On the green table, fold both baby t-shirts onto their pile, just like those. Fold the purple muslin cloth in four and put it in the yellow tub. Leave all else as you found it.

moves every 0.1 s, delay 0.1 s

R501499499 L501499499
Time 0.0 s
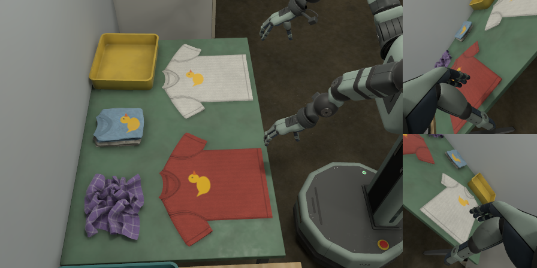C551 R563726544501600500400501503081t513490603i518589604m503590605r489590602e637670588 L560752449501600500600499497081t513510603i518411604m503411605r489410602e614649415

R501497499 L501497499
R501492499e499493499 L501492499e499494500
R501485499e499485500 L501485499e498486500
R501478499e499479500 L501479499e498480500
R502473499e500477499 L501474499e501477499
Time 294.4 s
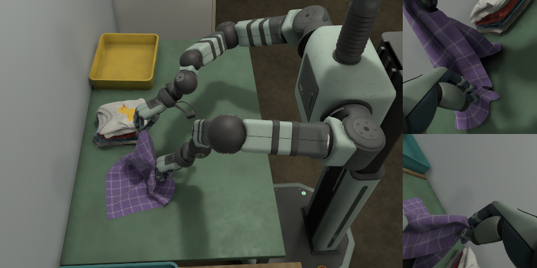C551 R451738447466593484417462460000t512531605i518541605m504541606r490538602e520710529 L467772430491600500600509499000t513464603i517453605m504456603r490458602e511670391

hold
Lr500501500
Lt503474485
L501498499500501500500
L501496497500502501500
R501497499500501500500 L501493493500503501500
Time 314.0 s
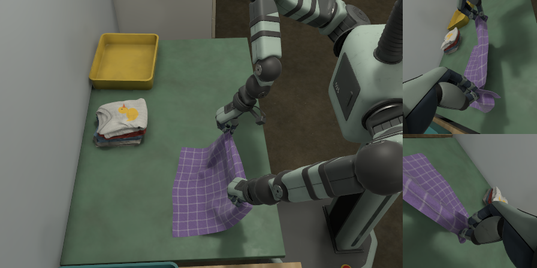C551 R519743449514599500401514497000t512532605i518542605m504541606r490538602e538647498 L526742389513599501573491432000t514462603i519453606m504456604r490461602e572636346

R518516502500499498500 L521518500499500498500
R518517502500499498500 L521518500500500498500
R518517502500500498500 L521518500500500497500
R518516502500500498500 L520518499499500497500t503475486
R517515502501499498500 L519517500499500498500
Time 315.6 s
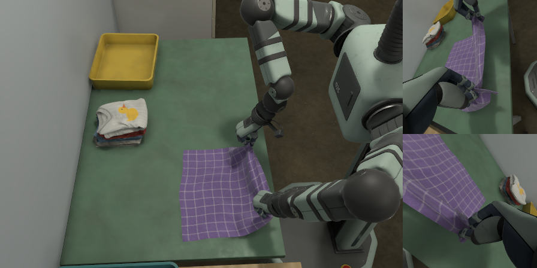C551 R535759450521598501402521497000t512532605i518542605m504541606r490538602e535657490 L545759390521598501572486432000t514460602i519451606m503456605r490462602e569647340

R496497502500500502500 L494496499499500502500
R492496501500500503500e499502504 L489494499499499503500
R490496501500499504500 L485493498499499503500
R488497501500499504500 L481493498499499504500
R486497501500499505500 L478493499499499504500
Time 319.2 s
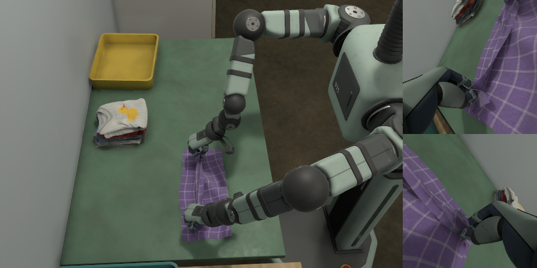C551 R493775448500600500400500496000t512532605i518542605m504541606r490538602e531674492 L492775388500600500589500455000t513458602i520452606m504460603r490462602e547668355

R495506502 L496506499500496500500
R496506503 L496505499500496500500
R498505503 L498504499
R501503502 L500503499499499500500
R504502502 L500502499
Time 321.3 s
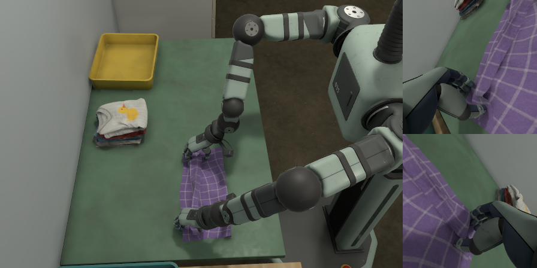C551 R493779449500600500400500496040t512513604i517565605m504565605r489563602e531676491 L488779387500600500592500461040t513487605i517434605m503435605r490436602e545671357

R498499501t500501500 L498499501
R498499501 L498499501
R498499501 L498499500
R498499500 L498499500
R498499500 L499499501
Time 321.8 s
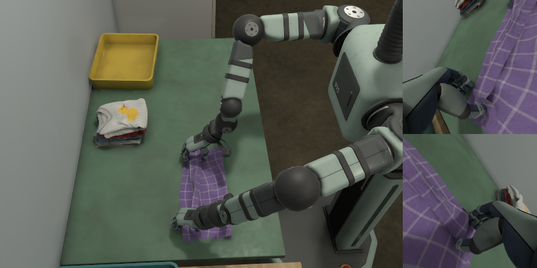C551 R492779449500600500400500496038t512514604i517565605m504565605r489565602e531676491 L487779387500600500592500461039t513486605i517435605m503435605r490435602e545672358

L500499501
hold
hold
R497499502499500507500 L497498499502496506500
R493499502499500512500 L493497498504492512500
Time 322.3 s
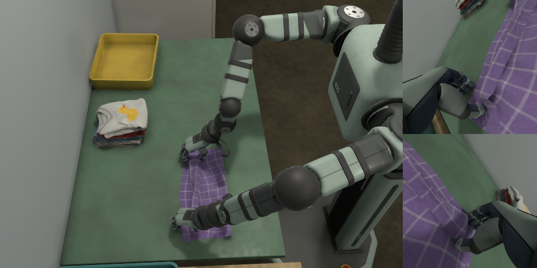C551 R490779449497600500400497496038t512514604i517564605m504565605r489565602e531677491 L485778387497600501593503463039t513486605i517435605m503435605r490435602e545673358

R490499502500500511500 L492497497504493510500
R488499503500500506500 L491498496502497505500
R487499504 L490498497501499502500
R487500505 L490499499
R486500506 L490499499
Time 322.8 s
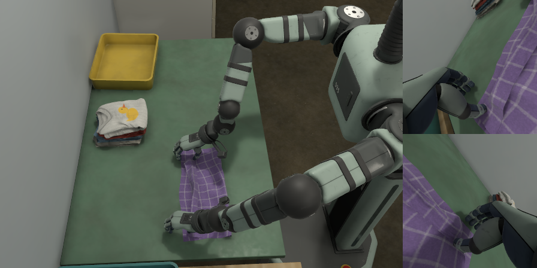C551 R484779450486599499401486496038t512514604i517564605m504565605r489565602e531678491 L480778385487599504594514470039t513486605i517435605m503435605r490435602e546675356

R486499506 L491499498
R486499505 L491499497
R486499505 L491499497
R486498506 L492499496
R487498506 L492498497
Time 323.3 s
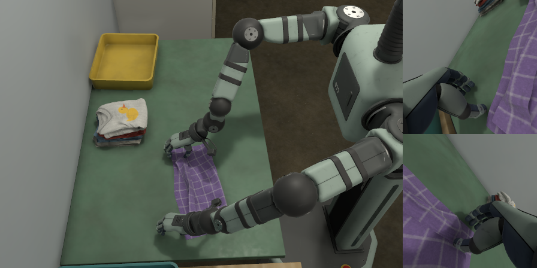C551 R476779452487599500401487496038t512514604i517564605m504565605r489565602e531679491 L474778383487599504594514469039t513486605i517435605m503435605r490435602e545677358

R488497505 L492497498
R490495503 L493495498
R491491503 L494492498
R493488503 L495488499
R494484502 L495484499
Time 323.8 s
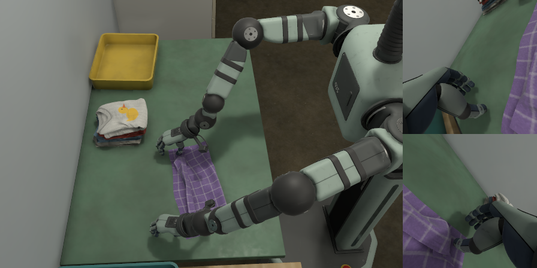C551 R469776454486599500401486496038t512514604i517564605m504565605r489565602e531679492 L470776382487599504594513469039t513486605i517435605m503435605r490435602e544678359

R496483502 L496483499
R497488502 L498488500
hold
hold
hold
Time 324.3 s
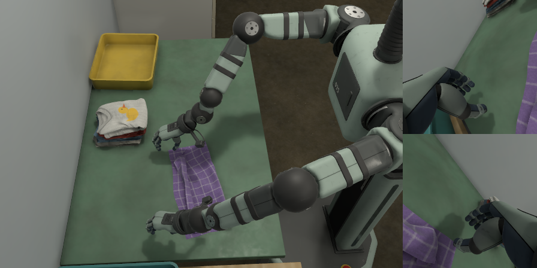C551 R467771455486599500401486496038t512514604i517564605m504565605r489565602e531675492 L468771381487599504594514469039t513486605i517435605m503435605r490435602e544674359

hold
R503498500500502500500t500502500i500499500m500499500r500498500 L504498501500498500500t500498500i500501500m500502500r500501500
R505496499500504500500t500505500i500495500m500495500r500495500 L507496503500496500500t500494500i500505500m500505500r500505500
R507495498500505499500t500508500i500492500m500492500r500492500 L511494504499493500500t500491500i500508500m500508500r500508500
R509495498500507499500t500507500m500493500r500495500 L515494505499491499500t500494500i500510500m500505500r500510500e502491498
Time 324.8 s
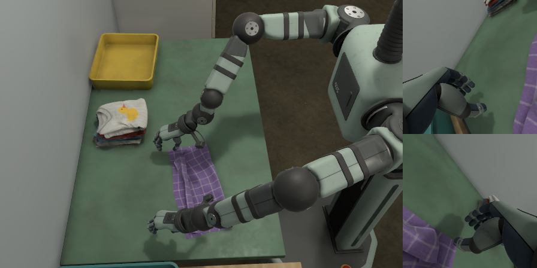C551 R468770454487599500401487500033t513516604i517562605m504562605r489562602e531675492 L470770382487599504595514473033t513483605i517438605m503438605r490437602e545673358

R510495497499509499500t501508499m500499500r500495500 L517494506500489498500t500495500i500505500m500505500r500505500e503491497
R512496496499510498500t500499500i501500500m500499500r500499500 L519495507500487498500m500502500r500504500
R512497495500510498500t500501500i500497500m500497500r500496500 L520497507500487498500t500492498i500503499m500503499
R512498496500511498500t500502500i500498500m500499500 L520499508500487498500t500499499i500501500m500501500r500501500
R513499496500511498500t501516496i499491498m500496499e502508489 L520500507500487498500t500496499i500502500m500501500
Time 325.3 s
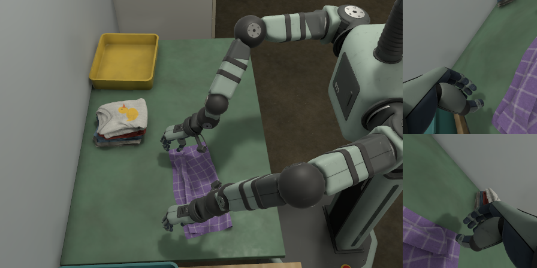C551 R473769452490599502402490516021t513522604i518556605m504556605r489556602e532675488 L479768385490599501599510495017t513475604i517446605m503444605r490446602e546667357

R513501496499511498500t500501500i500499500m500498500e501510489 L520501508500487498500t500491497i500505499m500503499
R513504495499511498500t500503499i500498499e502512487 L520504507500487498500t500502500i500499500m501500500
R513506495500510498500t501509497i500494498m500496499 L520506507500488498500t500496499i500503499m500502499
R511507496500509499500t500497501i500502501m499500500 L519508507500489498500t499505502i500498501m500500501
R510508496499509499500t500503499i500499500m500499499 L516509506500490498500t500500501i500501500
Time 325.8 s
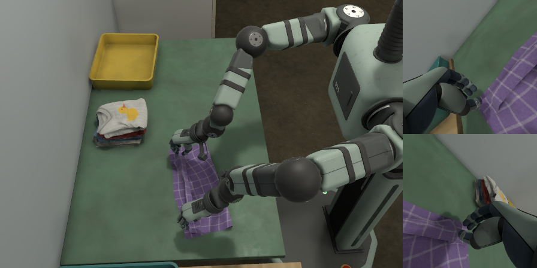C551 R480771449494600502407494535006t514533602i517549603m504553604r489554602e533679481 L489770388493600499598507518012t513472603i517448604m504446604r490446602e545667360

R508506497499507499500t499492503i500505502m500501501 L512508505500493499500t500495499i500503500m500501500
R507504499500504499500 L509506504500495499500t500502500i500499500m500501500
R504502500500502500500 L505502502t500503501m499500500
L502500501m500499500
R501499501
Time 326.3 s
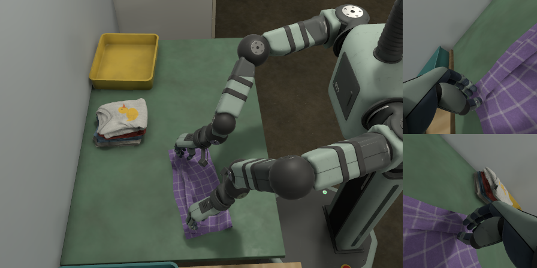C551 R483773447495600502410495544015t513526605i517554605m504553605r489554602e534683477 L494774390495600499596505528016t513475605i517447605m503446605r490446602e543670363

Rt500499500 Lt500501500
hold
R501501501 L501501501
R501504501 L501503501
R501508501 L501506500
R501510501 L501508500
R501510501 L501509501
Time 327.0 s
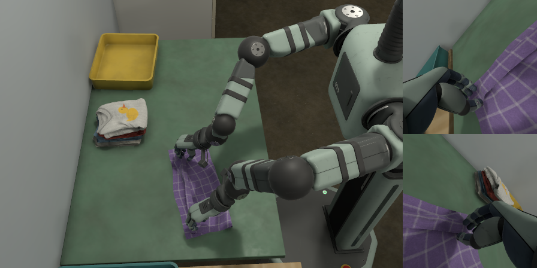C551 R482775447495600502410495544016t513525605i517554605m504553605r489554602e534684477 L494775389495600499596505528016t513475604i517447605m503446605r490446602e542671364

R501509501 L501509502
R502508501 L501507501
R501505501 L501504501
R501502501 L501502501
hold
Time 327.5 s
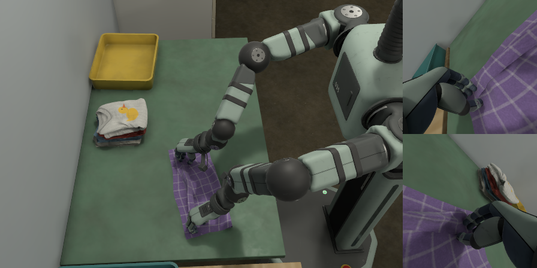C551 R482780447495600502410494544016t512525605i517553605m504553605r489554602e535688475 L494779390495600499596505528016t513475604i517447605m503446605r490446602e542674365

R501502501i501500500
Rm500501500
hold
Ri500501500
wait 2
R500501502500500499500t500497499i500504500m500503500r500503500 L499501500t501504500i500496500m500497500r500497500
R499501502t500493499i500508500m500508500r500506500 L498501500t501509500i500493500m500493500r500493500
R498501503499500499500t500488499i500513500m499512500r500509500 L498501499500500499500t501513500i500490500m500490500r500490500
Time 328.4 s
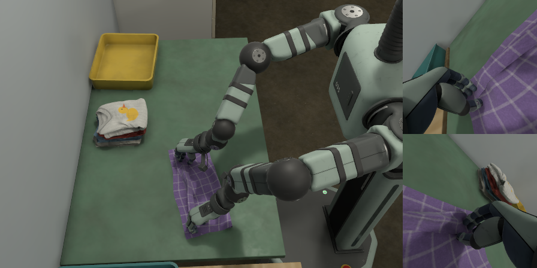C551 R482780447495600502410495544016t513525604i518554605m504554605r489554602e535688475 L494779390495600499596505528017t512476604i517446605m503445605r490445602e542674365

R498501503499500499500t500487500i500517500m499516500r500510500 L498501500t501517500i500489500m500489500r500490500
R498501503t500484500i500519499m500518499r500511500 L499501500t501521499i500488500m500489500r500489500
R499500502500500499500t500482500i500519498m500519498r500512500 L499501500500500499500t501523498i500488500m500489500r500489500
R499500502t501479499i500518497m500511499r500512500 L499501499t501523497i500488500m500489500r500488500
R499501502t501478498i500507500m500506501r500512500 L499501499t500521496i500489500m500488500r500488500
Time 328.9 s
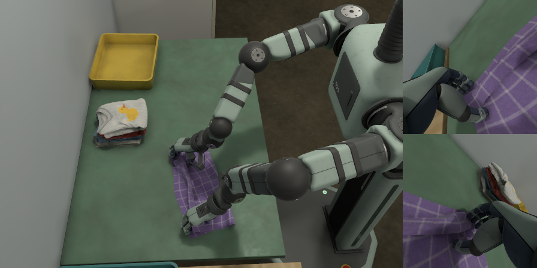C551 R481780448497600502410496544055t512509604i518576604m503576604r489569602e535688476 L492780389497600499596503528054t513496604i517430605m503430605r490430602e541674365

R499500502t501480497i500501502m500504502r500512500 L499500500t500517496i500492501m500488500r500490500
R499500502t501484495i500501502m500507501r500511500 L498498500t500513496i500490499m500488500r500489500
R498499503499500500500t501487494i500502501m500507500 L498498500500500500500t500500501i500492499m500491500r500493500
R499499503t500501501i500504500r500506500 L497498500t499493503r500494500
R498499503t499508504i500503499 L498499500t499491504
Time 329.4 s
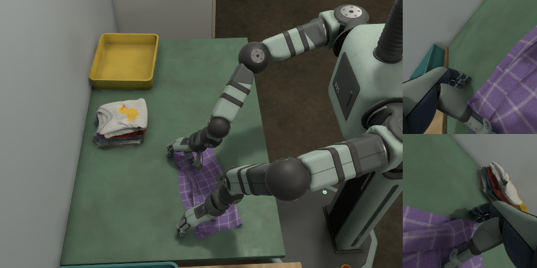C551 R479781449498600501410497544081t514480599i518586605m503587605r489587602e535688476 L491780389497600499596503528081t514520599i518414605m503412605r490413602e541674365

R498499502t499510505 L498499500t499494503
R499499502 L498500500
R499499502t500503501 L498500500t500498501
R498500503i500503499 L498500500t500498501
R498500502500500499500t500502501 L498499500
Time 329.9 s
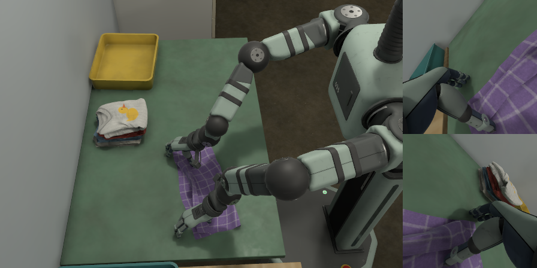C551 R478780450498600501410497544081t513488603i518586605m503589605r489590602e535688477 L489780388497600499596503528081t512512602i518411604m503410605r490410602e541675365

R498500502 L498500500500500499500
R499500502 L498500500t500497501
R499500503 L498500500
R498499503 L498499500
R498500503 L497500500t501497501
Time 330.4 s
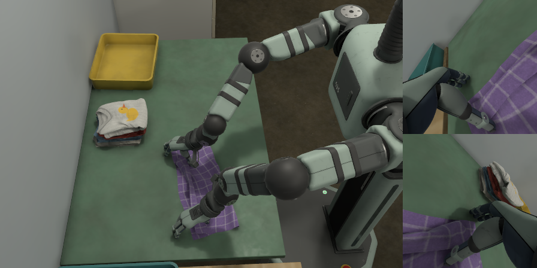C551 R477781450499600501410498544081t513488603i518588605m503589605r489590602e535689477 L488780388499600499596502528081t512511603i518411604m503410605r490410602e541675366

R498500502t500502501 L497500500
R499500502 L498500500
R499500502 L498500500
R498500503 L498500500
R498500503t500503501 L498500500
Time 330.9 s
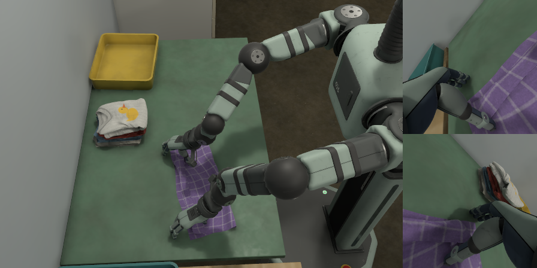C551 R475781451499600501410499544081t513489603i518588605m503589605r489590602e535690476 L486780387499600500596502528081t513511603i518411604m503410605r490410602e541675366

R499500502
Lt499497501
Rt499504501 L501500500
hold
R501499501i500498500m501497500r500498500 Li500502501m500502500r500502500
R501495501t500506502i500495501m501494501r500495500 L501496500t499495501i500505501m500505500r500505500
